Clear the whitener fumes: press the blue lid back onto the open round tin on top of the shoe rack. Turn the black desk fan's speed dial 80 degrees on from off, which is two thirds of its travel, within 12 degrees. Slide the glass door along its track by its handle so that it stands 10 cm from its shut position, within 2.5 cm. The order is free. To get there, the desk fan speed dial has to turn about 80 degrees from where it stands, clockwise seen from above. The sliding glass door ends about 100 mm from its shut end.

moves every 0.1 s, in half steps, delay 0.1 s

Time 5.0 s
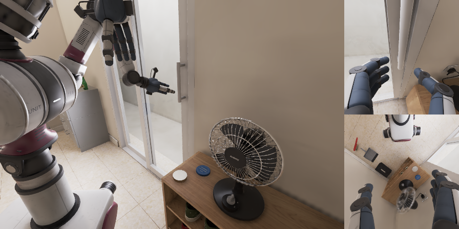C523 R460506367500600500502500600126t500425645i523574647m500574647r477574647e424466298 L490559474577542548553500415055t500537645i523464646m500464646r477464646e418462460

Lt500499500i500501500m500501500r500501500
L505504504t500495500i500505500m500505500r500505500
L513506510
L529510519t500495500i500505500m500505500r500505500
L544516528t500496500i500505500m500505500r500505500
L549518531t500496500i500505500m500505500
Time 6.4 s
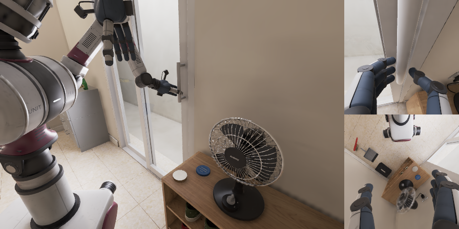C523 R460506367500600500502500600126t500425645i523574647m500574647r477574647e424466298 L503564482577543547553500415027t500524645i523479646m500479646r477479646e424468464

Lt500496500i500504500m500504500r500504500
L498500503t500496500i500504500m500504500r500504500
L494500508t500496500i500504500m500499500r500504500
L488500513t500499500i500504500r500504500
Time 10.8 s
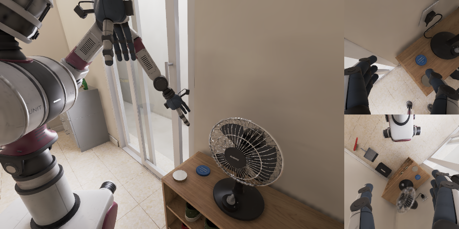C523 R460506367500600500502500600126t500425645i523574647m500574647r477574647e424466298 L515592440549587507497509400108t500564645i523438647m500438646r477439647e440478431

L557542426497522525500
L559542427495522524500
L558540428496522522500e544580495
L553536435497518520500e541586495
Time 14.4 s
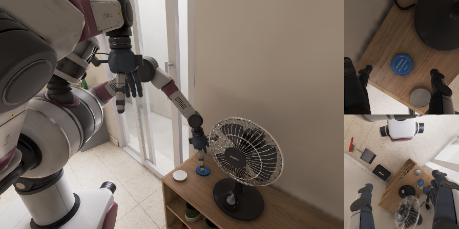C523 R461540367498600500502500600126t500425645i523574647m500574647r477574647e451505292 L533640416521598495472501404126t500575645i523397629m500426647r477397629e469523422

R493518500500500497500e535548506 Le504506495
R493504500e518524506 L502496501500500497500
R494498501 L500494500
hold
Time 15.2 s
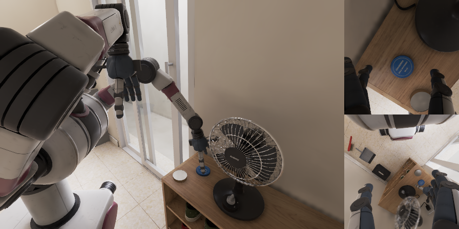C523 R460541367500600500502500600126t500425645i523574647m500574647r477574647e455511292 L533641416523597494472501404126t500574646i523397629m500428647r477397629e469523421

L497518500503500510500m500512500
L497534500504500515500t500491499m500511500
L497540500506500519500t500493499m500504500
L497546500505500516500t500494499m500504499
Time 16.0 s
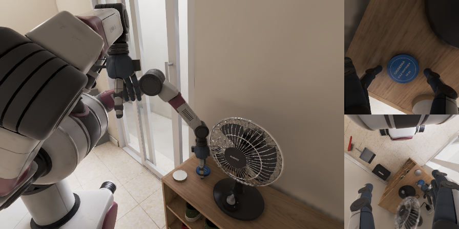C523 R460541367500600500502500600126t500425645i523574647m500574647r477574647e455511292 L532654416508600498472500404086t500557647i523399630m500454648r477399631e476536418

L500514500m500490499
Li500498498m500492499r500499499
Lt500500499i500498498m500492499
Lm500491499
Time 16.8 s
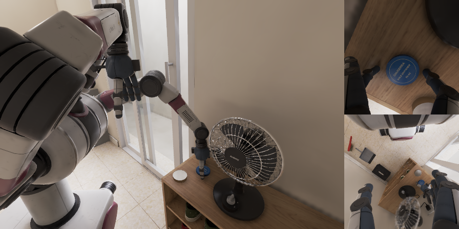C523 R459541367500600500502500600126t500425645i523574647m500574647r477574647e456511292 L532655416509600498472501404096t500557644i523403634m500443646r477399631e476537417

Le508502536
Lt500500501e509502549
Li500498498m500498501e511506553
Lm500499501e510508554
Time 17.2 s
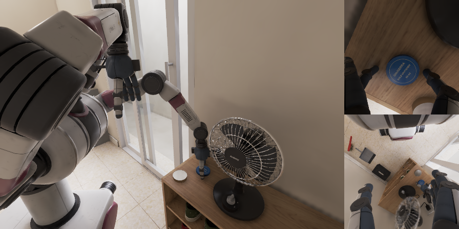C523 R459541367500600500502500600126t500425645i523574647m500574647r477574647e456511292 L532655416509600498472501404100t500558644i523399630m500441646r477399631e477536426

Lt500499501m500501501r500498498e509512552
Lt500495501i500500499m500508501r500500499e508514550
Lt500492501i500503503m500513501r500503503e507518555
Li500506505r500506505e506522559
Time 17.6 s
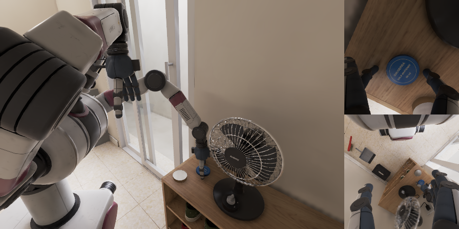C523 R459541367500600500502500600126t500425645i523574647m500574647r477574647e456511292 L532655416509600498472501404098t500558645i523402633m500442646r477402633e478538437

Li500506505r500506505e506526556
Li500506505m500511501r500507505e504532558
Lt500494501m500508501e503538560
Lt500496501i500502501m500505501r500501501e502544561
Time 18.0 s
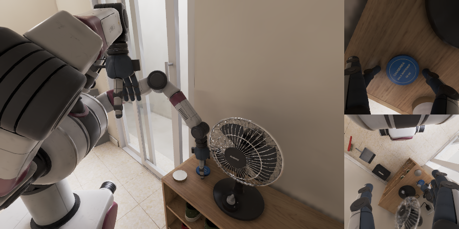C523 R459541367500600500502500600126t500425645i523574647m500574647r477574647e455511292 L532655416509600498472501404092t500556645i523409639m500446646r477409639e479543449

Lt500498501i500498498m500504501r500500499e500550560
Lt500499500i500495496m500502500r500498498e499556559
Li500492494m500501500r500497498e497562555
Li500491493e496568549
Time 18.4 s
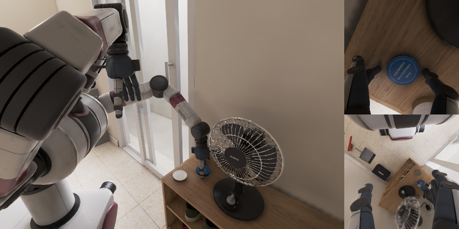C523 R460541367500600500502500600126t500425645i523574647m500574647r477574647e456511292 L532655416509600498472501404091t500555645i523409639m500447646r477406637e478553462

Lt500494500i500491493m500505501r500498498e493562540
L499508502t500491500i500495496m500511501r500499499
L499504502i500499499r500502501
Lt500492501i500502501m500511501r500507504
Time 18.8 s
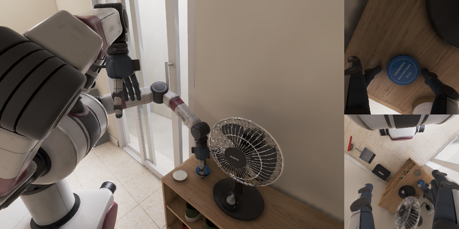C523 R460541367500600500502500600126t500425645i523574647m500574647r477574647e455511292 L532655416509600498472501404081t500550645i523409638m500451647r477407637e477560467

Lt500493500i500502501m500509500
Lt500494500i500501500m500508500r500507504
Lt500493500m500508500r500507504
Lt500493500i500497498m500508500r500507504
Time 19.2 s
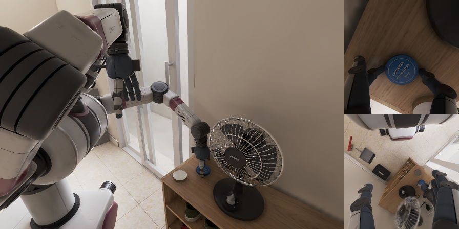C523 R460541367500600500502500600126t500425645i523574647m500574647r477574647e455511292 L532655416509600498472501404074t500546645i523415643m500455647r477416642e477560467

Lt500493500m500509500r500507503
Lm500510500r500505503
L500504500t500493499i500497498m500511499
L500500500r500502501
L497492498e499500504
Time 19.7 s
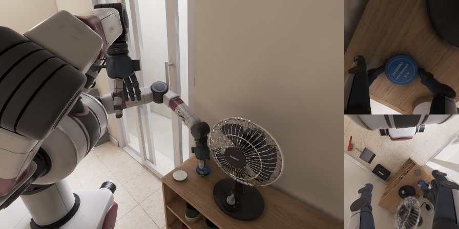C523 R460541367500600500502500600126t500425645i523574647m500574647r477574647e455511292 L532655416509600498472501404072t500545645i523414642m500455646r477421645e477560467

L491478496500500500500e496490509
L482466494e493478512
L464460491e489466514
L448462489e485466521
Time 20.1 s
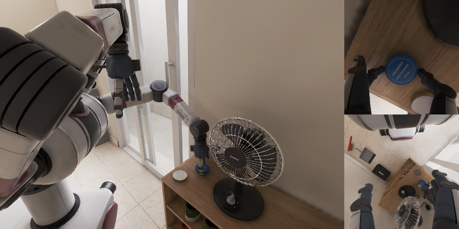C523 R460541367500600500502500600126t500425645i523574647m500574647r477574647e456511292 L529649415509600498472501404072t500545645i523414642m500456646r477423645e475556470

L435470484e485470521
L426484483e487476518
L423492480e488480516
L423494480
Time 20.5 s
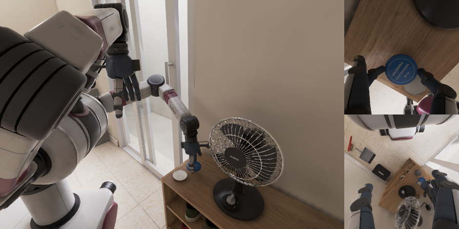C523 R460542367500600500502500600126t500425645i523574647m500574647r477574647e456511292 L515644412509600498472501404072t500545645i523414642m500456646r477423645e472550474

L423494480
L430496483
L448500489
L470500493
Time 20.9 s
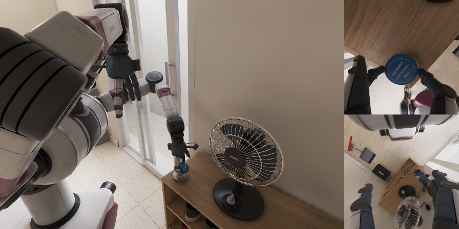C523 R460541367500600500502500600126t500425645i523574647m500574647r477574647e456511292 L500643408509600498472501404072t500545645i523414642m500456646r477423645e471546475

L486500495e499504504
hold
hold
hold
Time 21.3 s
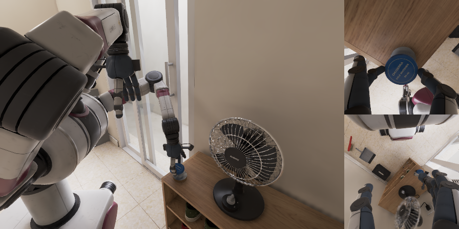C523 R460541367500600500502500600126t500425645i523574647m500574647r477574647e456511292 L497642407509600498472501404072t500545645i523414642m500456646r477423645e471546475

L505508496504500501500
L509514492508500499500
L513522485512500497500
L515526483512500497500
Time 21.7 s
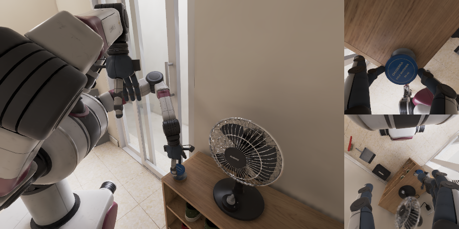C523 R460541367500600500502500600126t500425645i523574647m500574647r477574647e456511292 L498645406509600502472505404072t500545645i523414642m500456646r477423645e474547469

L510524487510500497500
L504520495
L502512501
L502506504
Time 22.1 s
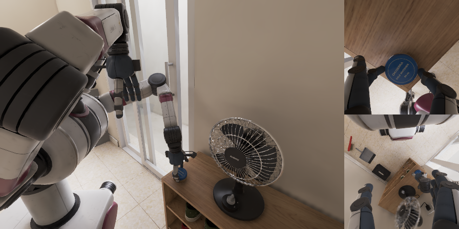C523 R460541367500600500502500600126t500425645i523574647m500574647r477574647e456511292 L500649404511599508472511404072t500545645i523414642m500456646r477423645e476549464

L502502507
L502502507497500500500
L502504507492500501500
L502506507488500503500
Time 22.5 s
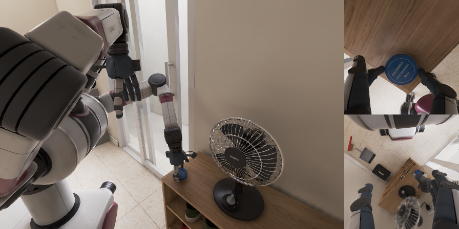C523 R460541367500600500502500600126t500425645i523574647m500574647r477574647e456511292 L501650405511599506472509404072t500545645i523414642m500456646r477423645e475549467

L501506506488500503500
L500508503490500503500
L499508502
L500506500
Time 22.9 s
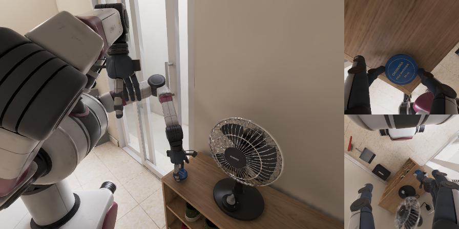C523 R460541367500600500502500600126t500425645i523574647m500574647r477574647e456511292 L501651406508600499472501404072t500545645i523414642m500456646r477423645e474551471

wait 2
Lt500495500i500498499m500508500
Lt500498500i500499500m500503500
Lt500501500m500499500
Lt500502500i500501500m500498500
Lt500504500m500497500
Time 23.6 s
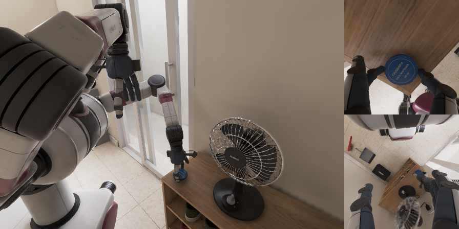C523 R460542367500600500502500600126t500425645i523574647m500574647r477574647e456511292 L501652406508600499472501404074t500546644i523414642m500454646r477423645e474551471

Lt500505500m500496500
Lt500513500i500490494m500489500r500488494
Lt500511500i500484489m500491500r500483491
Li500486490m500494500r500481488
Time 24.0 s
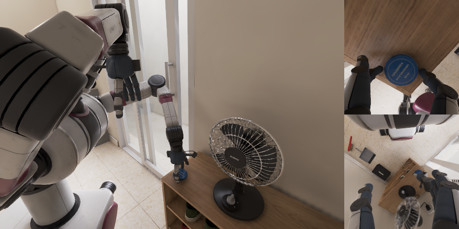C523 R460541367500600500502500600126t500425645i523574647m500574647r477574647e456511292 L501652406508600499472501404089t500553645i523415642m500447646r477417643e474551471

Lt500504500i500492494
Li500490491r500491493
L500490500r500494495
L498480496e498494503
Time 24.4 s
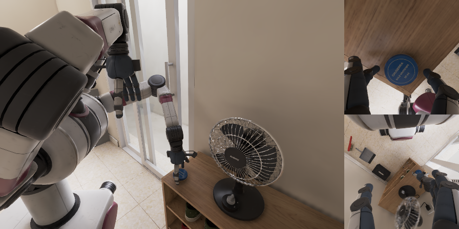C523 R460541367500600500502500600126t500425645i523574647m500574647r477574647e456511292 L501652406508600499472501404098t500559645i523405636m500443646r477400631e474551471

L494478478i500494495e503494490
L486484458i500494495r500498498e511494471
L482492440i500497497e518496451
L482504434i500497497e522504444
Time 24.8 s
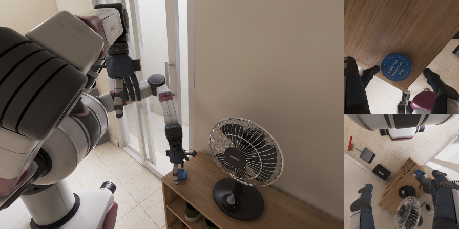C523 R460541367500600500502500600126t500425645i523574647m500574647r477574647e456511292 L499648400509600499472501404098t500559645i523399631m500443646r477400631e476550465

L487512450
L492518474
L497522490
L498526499m500502501
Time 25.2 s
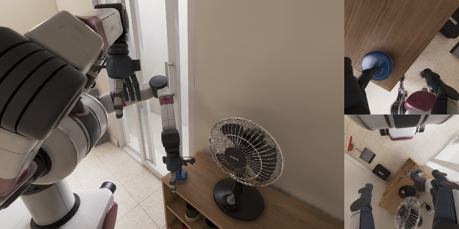C523 R459541367500600500502500600126t500425645i523574647m500574647r477574647e455511292 L496649391509600499472502404101t500559645i523397629m500440645r477400631e478551458

L500530503m500505502
L499534504m500507503
L499528504m500508504
L501524506m500509504
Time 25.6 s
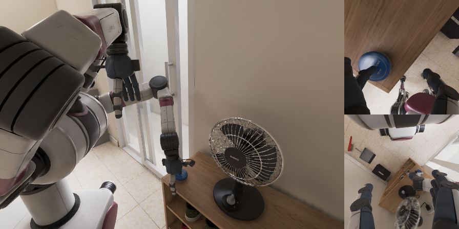C523 R459541367500600500502500600126t500425645i523574647m500574647r477574647e456511292 L496651390510599503472506404104t500558645i523397629m500437644r477400631e479551455

L500514507m500511505
L500506507m500512505
L499500504m500512505
L500492503m500512504
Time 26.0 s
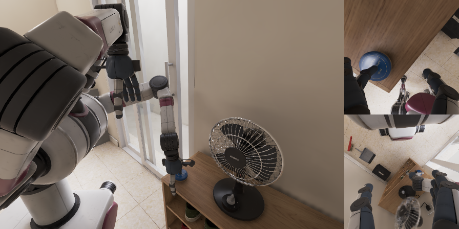C523 R460542367500600500502500600126t500425645i523574647m500574647r477574647e456511292 L496650391510599503472505404101t500559645i523397629m500440646r477399631e479550456

L499478502e491496528
L500462500m500510501e489488524
L502458501m500498498
L500464500m500494497
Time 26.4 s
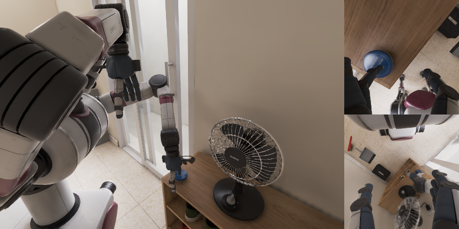C523 R460541367500600500502500600126t500425645i523574647m500574647r477574647e455511292 L497644391509600499472502404090t500559645i523397629m500451649r477399631e477547460

L499482502m500493498
Lm500495499
L500500500
hold
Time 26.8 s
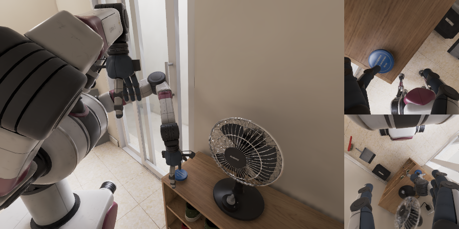C523 R460541367500600500502500600126t500425645i523574647m500574647r477574647e455511292 L496641391509600499472501404097t500559645i523397629m500444647r477399631e476546461

hold
Ri500505498r500505498
Ri500514493r500514493
Ri500523487r500523487
hold
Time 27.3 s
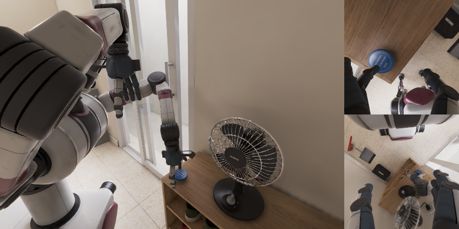C523 R460541367500600500502500600126t500425645i523582643m500574647r477582643e455511292 L496641391508600499472501404098t500558645i523397629m500443647r477399631e476546461

Ri500513491r500513491
Ri500509493r500509493
hold
hold
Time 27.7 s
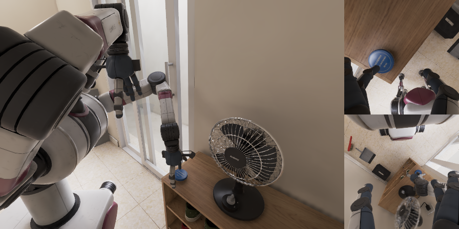C523 R460541367500600500502500600126t500424645i523601631m500574647r477601631e455511292 L496641391508600499472501404098t500558645i523397629m500443647r477399631e476546461

R511512498502496497500t500504500m500496500 L494498511
R525524493505490494500t500512500m500488500 L488494526500500497500
R543544485507482490500t500512500 L478490546499500494500
R560560482511476486500t500510499m500490499 L470486565498500493500e466488569
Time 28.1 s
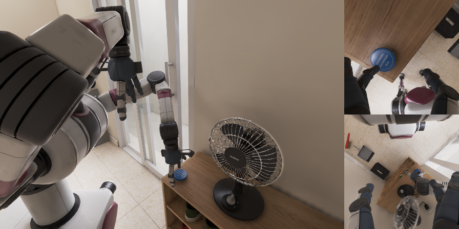C523 R463545366503600502497498600116t500432646i523603629m500565647r477603629e457514289 L495640395510599498472501404098t500558645i523397629m500443647r477399631e474543466

R570570479513472482500t500508499m500489499 L464484575498500493500e455490584
R575572479513470482500t500506500m500489500 L462484579499500492500e448496591
R575572476513468482500t500506500m500488500 L462482579499500492500e439516599
R575574476514468481500t500507500m500487500 L462484579499500492500e431538603
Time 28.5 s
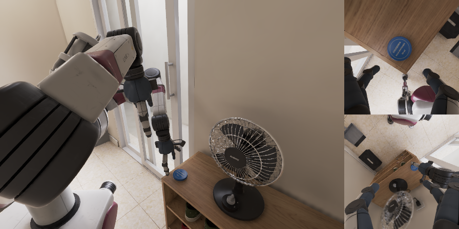C523 R479560362513598513475490596094t500441645i523603629m500552646r477603629e462529277 L487636411516599496472501404098t500558645i523397629m500443647r477399631e462544486

R577576477514470481500t500508500m500488500 L463484577499500492500e422542599
R577576477513470480500t500508500m500488500 L466484569498500493500e417542588
R577576477513470480500t500509500m500488500 L475488554499500494500e431538566
R577576477514470481500t500509500m500489500 L484494535e455526537
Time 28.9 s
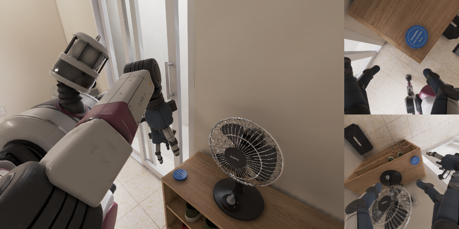C523 R497578357523593529449486585068t500450645i523603629m500536647r477603629e463546266 L479632428523597494472501404098t500558645i523397629m500443647r477399631e446553505

R577574477514470481500t500509500m500495500 L493498517
R575574476514470481500t500509500m500496500e488572466
R578578475513470482500t500510500e490574473
R579578477513470482500t500511500e490570480 L501502498500500500500
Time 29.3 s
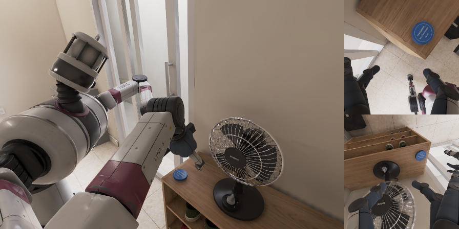C523 R512592353526587542432485572054t500459645i523603629m500530647r477603629e461561259 L478632430523597494472501404098t500558645i523397629m500443647r477399631e443555507

R577572477514470481500t500501500m500498500e491564488
R577574477514470481500t500507498i500498501m500487497r500498501e494562495
R579578477514470481500t500504499i500499500m500499500r500499500e501562506
R580576479514472481500t500509498i500499500m500491498r500499500e507562515
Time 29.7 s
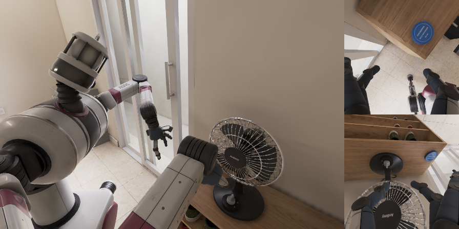C523 R528609348525579556416489553039t500466645i523601630m500523645r477601630e460575258 L478632430523597494472501404098t500558645i523397629m500443647r477399631e443554507

R575574483514472481500t500503500i500502499m500506501r500502499e513560527
R570574489512474484500e519558539
R555572506508482489500t500500501
R537566520506490492500
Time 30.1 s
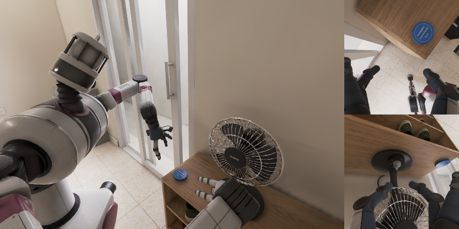C523 R544625345522570568406496534039t500470644i523603629m500526646r477603629e463587266 L478632430523597494472501404098t500558645i523397629m500443647r477399631e443555507

R522546524
R510530520501500498500
R503514512
R502506504
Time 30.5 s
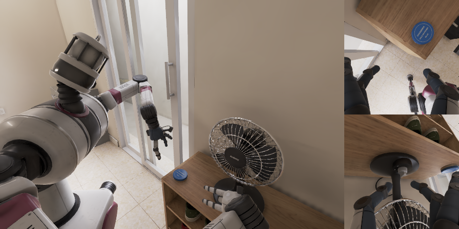C523 R548634349521568570405498531040t500470645i523603629m500528646r477603629e466591271 L478632430523597494472501404098t500558645i523397629m500443647r477399631e443554507

hold
hold
R498504506
R499510512
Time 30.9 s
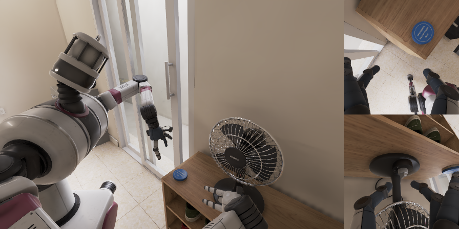C523 R548634350521568570405498531040t500470645i523603629m500528646r477603629e466591271 L478632430523597494472501404098t500558645i523397629m500443647r477399631e443554507

R502518521
R504524525
R502524524
R503522522
